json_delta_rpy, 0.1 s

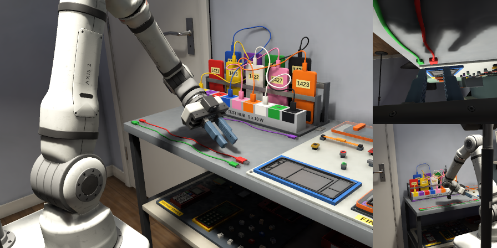R 420 -100 821, -8 -81 -57, 100 -10 0, 24. Base. Camera -181 -621 1152, 63 70 -34, 72 -69 -7

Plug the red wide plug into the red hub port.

{}
